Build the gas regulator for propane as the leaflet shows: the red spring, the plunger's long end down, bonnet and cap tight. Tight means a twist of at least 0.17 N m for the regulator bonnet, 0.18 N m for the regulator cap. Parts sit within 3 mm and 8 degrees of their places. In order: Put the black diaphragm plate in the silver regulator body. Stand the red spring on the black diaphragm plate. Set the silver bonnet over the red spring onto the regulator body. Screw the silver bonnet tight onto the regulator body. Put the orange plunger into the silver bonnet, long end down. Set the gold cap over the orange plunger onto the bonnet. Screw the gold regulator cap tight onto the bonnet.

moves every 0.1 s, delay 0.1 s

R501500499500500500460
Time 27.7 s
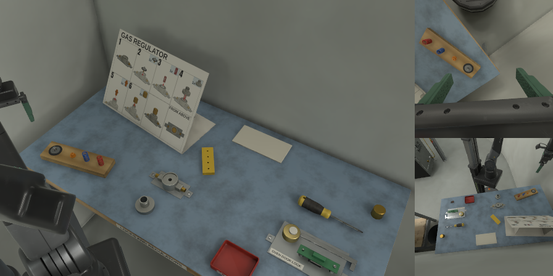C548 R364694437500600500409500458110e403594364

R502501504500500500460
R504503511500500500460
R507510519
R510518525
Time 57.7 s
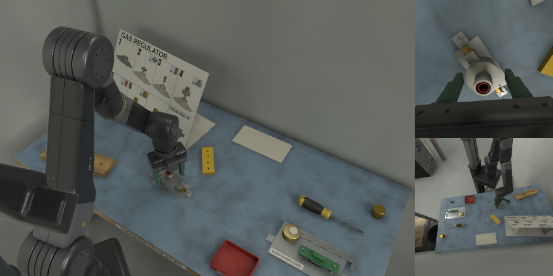C548 R474748430500600500584500554071e444608397

R500500499500449500500
R499499499500448501500
R499499499500448501500
R499499499500449500500
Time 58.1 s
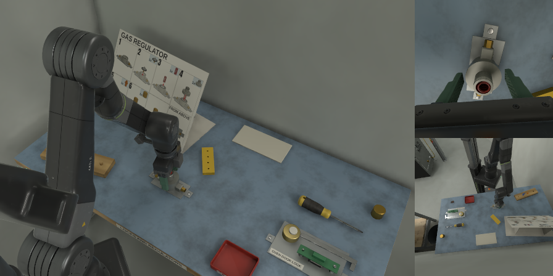C548 R474748430500600500520500598071e444608397

R499500499500449500500
R500500500500448500500
R500499500500448500500
R499499499500449500500
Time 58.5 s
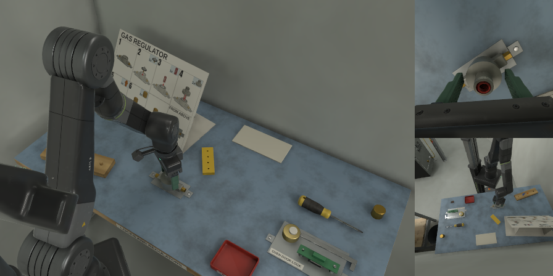C548 R474748430500600500445500583071e444608397

R499499499500449501500
R499500499500448501500
R500500499500448500500
R499499499500449500500
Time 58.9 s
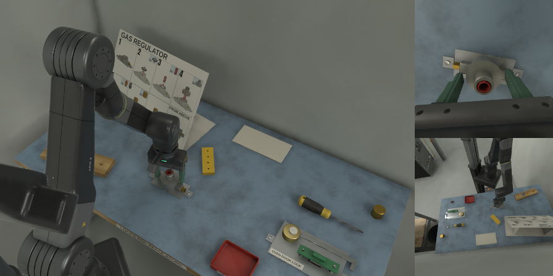C548 R474748430499600500402499519071e444608397

R499499499501449500500
R500499499501449500500
R500499499500449500500
R499499500500448500500
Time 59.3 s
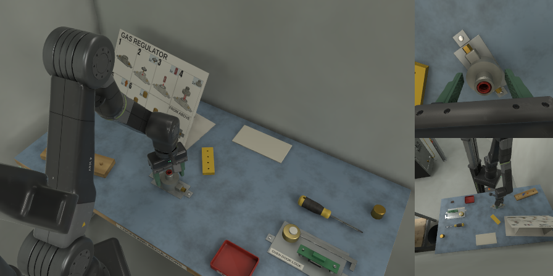C548 R474748430500600500417500444071e444608397

R499500499500448500500
R499500499500452500500
R500499499500471500500
R500499499500490500500
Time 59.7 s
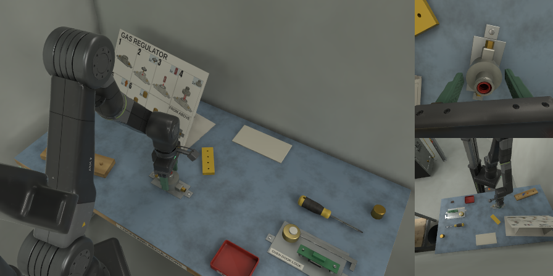C548 R474748430500600500480500402071e444608397

hold
R499500500500500500480
hold
hold
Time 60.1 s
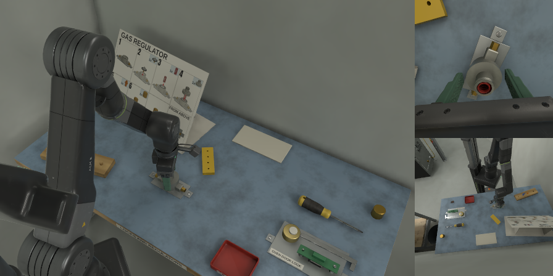C548 R474748430499600500489499401071e444608397

hold
hold
hold
R500499500501504500492
R500499500501522500500
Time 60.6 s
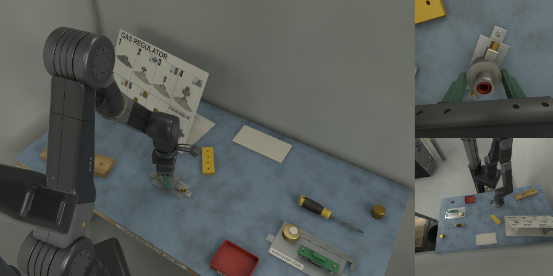C548 R474748430499600499489499401059e444608397

R499499500500542499500
R499499500500550499500
R499499500500552500500
R500499500500552500500
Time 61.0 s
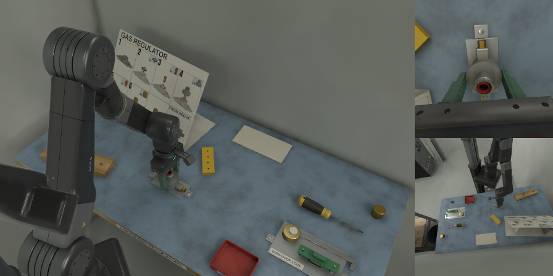C548 R474748430500600500441500420058e444608397

R500499500500552499500
R500499500500552499500
R500499500501552500500
R500499500501552499500
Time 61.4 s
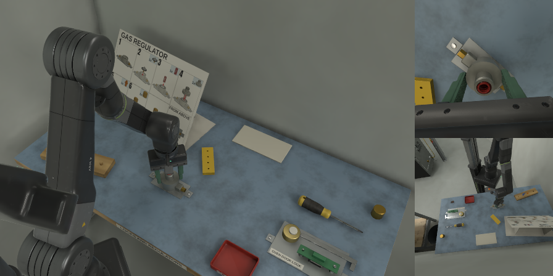C548 R474748430500600500401500486058e444608397

R500499500500551499500
R500499500500551499500
R500499500500552499500
R500499500500552499500
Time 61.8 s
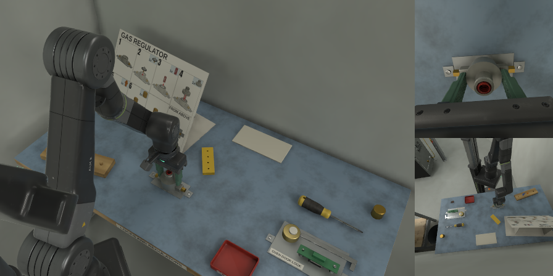C548 R474748430499600500420499560058e444608397

R500499500500551499500
R500499500500551499500
R500499500499552499500
R500499500499552499500
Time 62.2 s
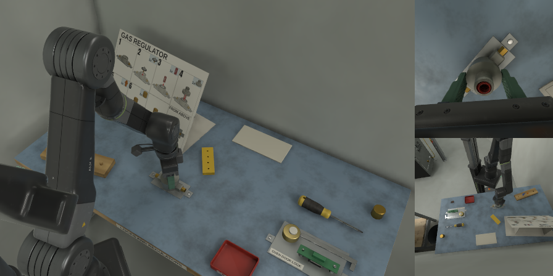C548 R474748430499600501487499599058e444608397

R500499500499551499500
R500499500500551499500
R500499500500552499500
R500499500500552500500
